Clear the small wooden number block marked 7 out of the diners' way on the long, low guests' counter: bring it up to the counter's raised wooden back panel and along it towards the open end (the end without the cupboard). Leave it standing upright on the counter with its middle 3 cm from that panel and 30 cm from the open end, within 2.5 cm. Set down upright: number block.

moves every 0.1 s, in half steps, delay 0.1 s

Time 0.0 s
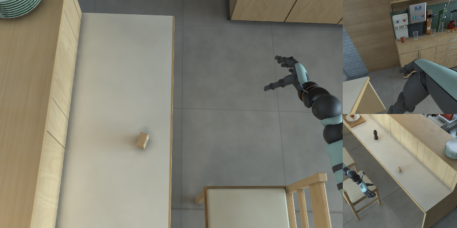C570 R597765380437571531544500590096t515488623i526605624m505606625r484606622l460602603e634730257

hold
R492496497
R480490494502496499500
R463484491505494497500
R447474490507492497500
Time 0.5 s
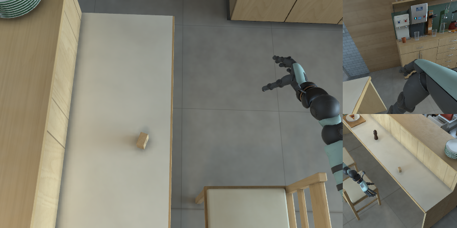C570 R594763379437571531543498590096t515488623i526605624m505606625r484606622l460602603e634730257

R429466485508490498500
R419460483509488500500
R413456479509488500500
R411454480509488500500
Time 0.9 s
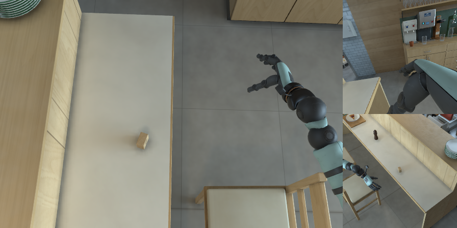C570 R578755376435570531535492593096t515488623i526605624m505606625r484606622l460602603e635730257

R411452480510488502500
R413454479509488505500
R413454479507490506500
R414454481507490506500
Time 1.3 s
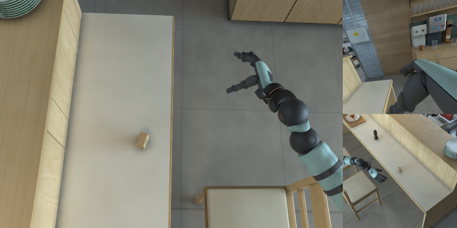C570 R558745370431566529527486595096t515488623i526605624m505606625r484606622l460602603e634731262

R414452481505492506500
R413454479505494506500
R412454477503494507500
R413454479501494506500
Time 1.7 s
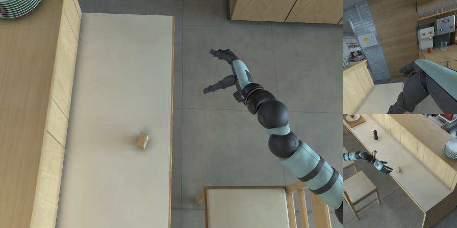C570 R538734366426561528522483596096t515488623i526605624m505606625r484606622l460602603e627730268

R412454482501496506500
R411456480501498506500
R413456479498498505500
R411456480496500506500
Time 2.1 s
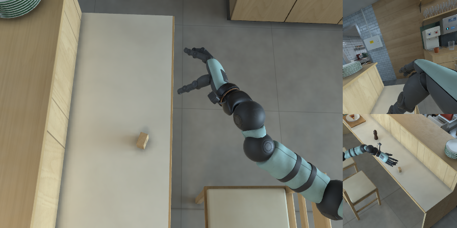C570 R518724361423558526521484597096t515488623i526605624m505606625r484606622l460602603e614728274

R410458483495502504500
R409458481492502502500
R407460482491504500500
R406462482489508496500
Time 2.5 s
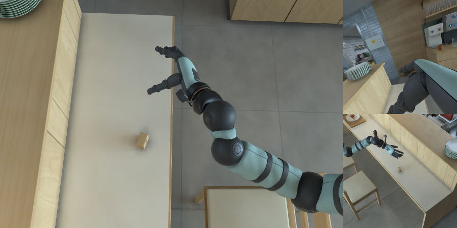C570 R498714356421557525523489597096t515488623i526605624m505606625r484606622l460602603e595722278

R405466485485510492500
R405470487482512486500
R422478490484512481500
R444486493487510477500
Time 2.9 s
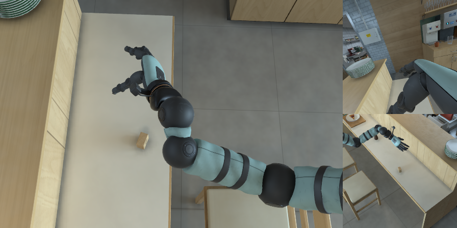C570 R477708353428565524530498595096t515488623i526605624m505606625r484606622l460602603e570705279

R466494498491508480500
R479496499493504486500
R493500499496502491500
hold
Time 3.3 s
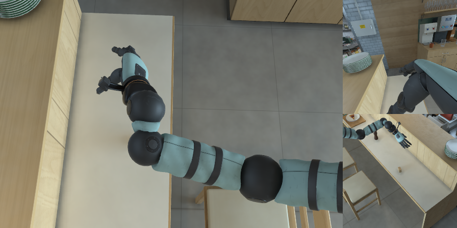C570 R470706352438575523535500594096t515488623i526605624m505606625r484606622l460602603e555687280

R500502500
hold
hold
B496502500
B484507500
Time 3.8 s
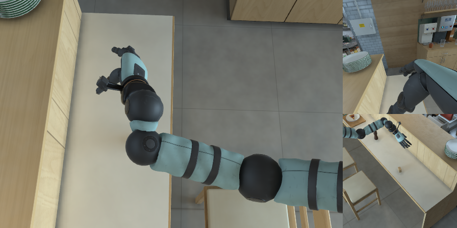C570 R470707352439576523535500594096t515488623i526605624m505606625r484606622l460602603e554686280

B470513500
B458518500
B453520500
B454520500
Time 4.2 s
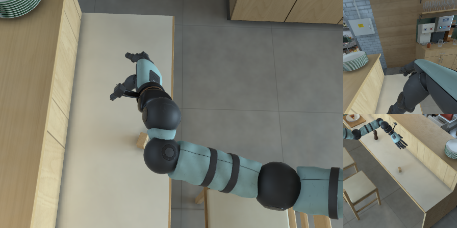C570 R482706347439576523535500594096t515488623i526605624m505606625r484606622l460602603e566686275

B461518500
B471513500
B486506500
hold
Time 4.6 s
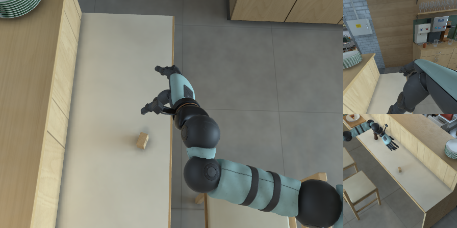C570 R500707338439576523535500594096t515488623i526605624m505606625r484606622l460602603e584686267

hold
hold
hold
hold
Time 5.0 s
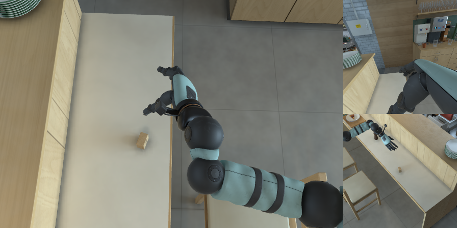C570 R500707338439576523535500594096t515488623i526605624m505606625r484606622l460602603e584686266

hold
R500502500
R500508500e500508500
R500514500e500514500
R500520500e500520500
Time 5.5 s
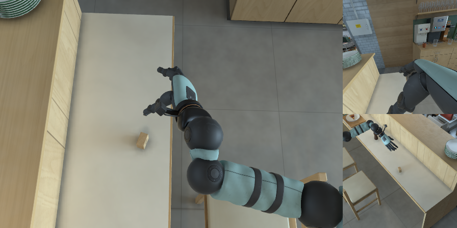C570 R500708338439576523535500594096t515488623i526605624m505606625r484606622l460602603e584686266

R500526500e500526500
R500532500e500534500
R500538500e500540500
R500542500e500542500
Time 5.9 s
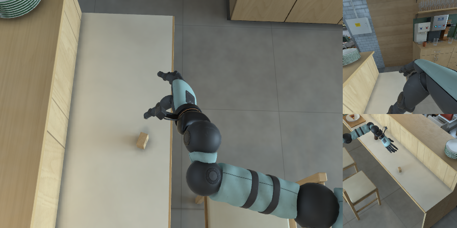C570 R500715338439576523535500594096t515488623i526605624m505606625r484606622l460602603e584692266

R500548500e502544499
R500550500e504546498
R500546500e502544499
R500544500e500542500
